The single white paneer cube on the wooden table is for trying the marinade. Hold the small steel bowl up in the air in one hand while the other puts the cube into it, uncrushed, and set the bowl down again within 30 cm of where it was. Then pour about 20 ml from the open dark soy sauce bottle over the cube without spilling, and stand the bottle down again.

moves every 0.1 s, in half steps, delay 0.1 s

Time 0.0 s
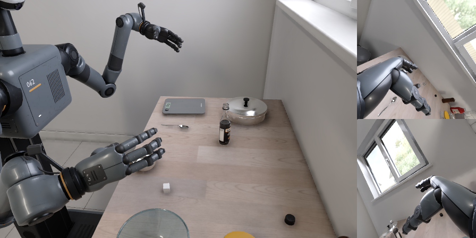C530 R471585370543517589584458467096t517487622i529606624m506607625r482607621e366641370 L486569536535521409415466460096t517513622i529394624m506393625r482393621e401629557

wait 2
Lr501511502
Lr504542495
Lr505563468
Lr504552450
Lr501524457
hold
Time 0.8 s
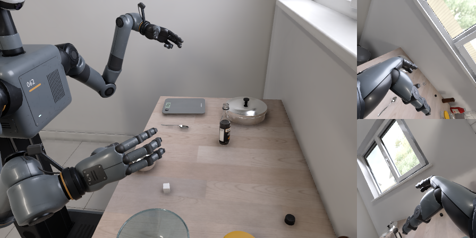C530 R471585370543517589584458467096t517487622i529606624m506607625r482607621e366641370 L486569536535521409415466460096t517513622i529394624m506393625r487460583e401629557

Lr500501493
Lr500500495
Rm500498500 Lr500499496
Rm500481499r501490501
Rm500456486r504458495
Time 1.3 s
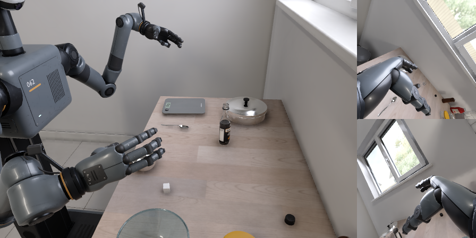C530 R471585370543517589584458467096t517487622i529606624m506607625r482607621e366641370 L486569536535521409415466460096t517513622i529394624m506393625r487461568e401629557

Ri500499500m500445464r505437468
Rm500458457r504449448
Rm500482469r501477454
hold
Rm500499494r500500492
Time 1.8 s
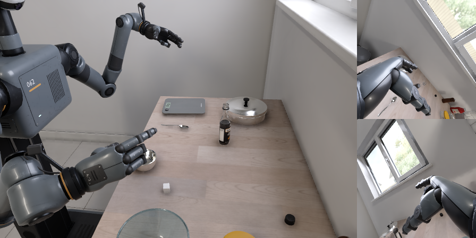C530 R471585370543517589584458467071t517487622i529605624m506545582r487540574e366641370 L486569536535521409415466460096t517513622i529394624m506393625r487460567e401629557

Ri500499501m500499496 Lt500499500
R501504502t500506502i499489502 L501504496t500494502i499506501m500506500
R502510506497500503500t500511502i498484502m500500498 L503510489502502499500t500489502i499511501m500512500
R505518511494500508500t500512501i499487500 L505518475506506498500t500486502i499511501m500512500
R507528517491500511500t500511500i499491499 L508528462508510498500t500489500i499512500m500512500
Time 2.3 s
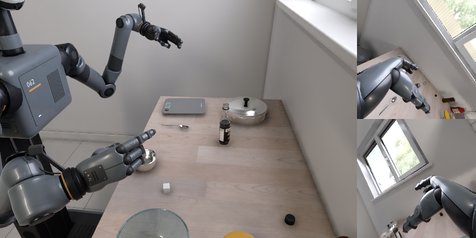C530 R471586371543519588585459468056t517495624i528592626m506544575r487540567e365641370 L486571534534522409415467460086t517505624i528403625m506402625r487460567e400630556

R508540521490500515500t500510500i499490500 L512540448510512497500t500491499i499512500m500512500
R512548526489500518500t500512500i499488500 L515550437513514496500t500492499i499511500m500512500
R513552530487500519500t500512500i500495500 L516558428515516495500t500488500i499511500m500512500
R513552530485500519500t500510500i500495500 L517560424517518495500t500488500i499512500m500512500
R513552530485500519500t500502500i500495500 L516562422517518495500t500489500i499510500m500511500
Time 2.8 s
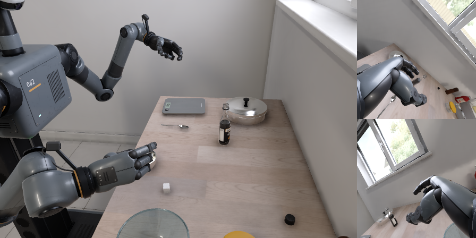C530 R474599378538534586591469472032t517512624i526579625m506544575r487540567e362640368 L490584517522532408409474469052t517488624i527421625m506420625r487460567e397634552

R513552530485500519500t501510499i499484497m500500497r500500498 L516564420515518495500t500491500m500505500
R513552530485500519500t500501500i500499500m500500501r500500501 L512564421516518497500t500498500m500503500
R513552530485500519500t500504500i500498500m500500501r500500501 L506562423518518497500t500498500
R513552530485500519500t499498500i501508501r500500501 L498562423517518495500i500502499m500503499r500500499
R513552530485500521500 L488562424515518495500t500493499i500505499m500505499r500500497
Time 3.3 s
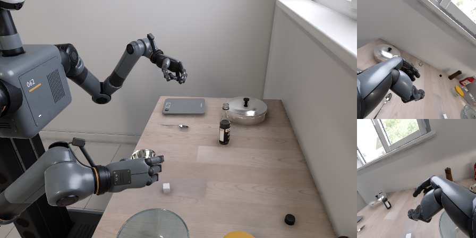C530 R477614386530552580595483475023t517518624i526572625m506544575r487540567e362638365 L492602495508547412403482482034t517479624i526429625m506428625r487460567e397636550

R513552530485500521500 L478562425515516495500t500498500i500501500m500501500r500500499
R513552530485502519500t500499500 L472562427517518495500i500498500m500498500r500500501
R513552530485500519500 L468562428517518495500m500497501
R513552530485500519500 L466564427515518495500
R512548528486500517500 L466562429515518495500t500501500
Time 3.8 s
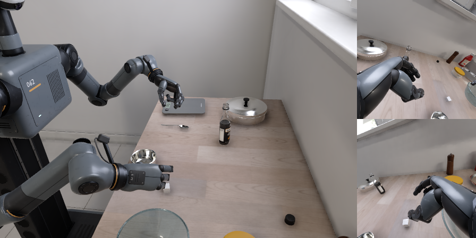C530 R480629394518568571597498477027t517517624i526576625m506544575r487540567e367637364 L485620475496560420401488496031t517477624i526429624m506429625r487460567e394638547

R511542524489500514500 L467558432515516495500
R508532519491500511500 L470552440513514496500
R506520513494500508500 L475542451512512497500
R502510508497500505500 L483530463508510498500
L489520476506506500500
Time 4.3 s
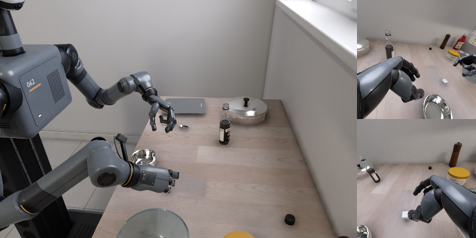C530 R483639399511575565597507477027t517517624i526576625m506544575r487540567e370637364 L477635459488570430401492509032t517477624i526429624m506429625r487460567e394639545

R500500500 L494512487502504501500
L499504496500502500500
L500500500
hold
Rt500501500 Lt500499500i500499501m500501500
R499506502i500499500 L499504496i500501501
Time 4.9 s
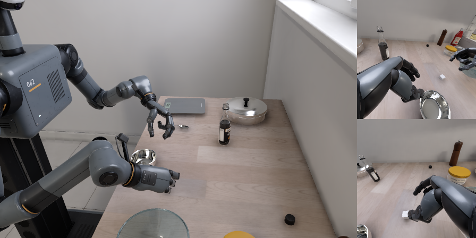C530 R483639399510575565597507477027t517517624i526576625m506544575r487540567e371637364 L476637457486571431401491511032t517477624i526428624m506429625r487460567e394640544

R500516508t500509499i499492499m500500499r500500499 L497514490t500491499i500503500m500505499r500500499
R501530516500502500500t500502500i500498500m500500499r500501500 L494526481t500498500m500503500r500500499
R499544523t501507499i500494499r500500499 L493540471t500493499i500505499m500504499
R498556528t500498501i500502501m500500501r500500501 L494550464t500502500i500501500m500499500r500500501
R499562532m500500501 L491554463m500499500r500500501
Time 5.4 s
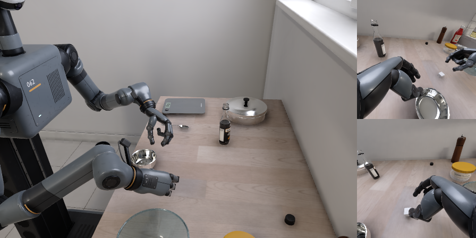C530 R482647403511575565597507476018t517523623i526571624m506544574r487541566e369638366 L475644452486572432401491511022t517471623i525433624m506433624r487460566e392641542

R500558529498502501500 L492548467
R501546523 L494538473
R501530516 L496526480
R500518508 L497516490
R501508504 L499506496
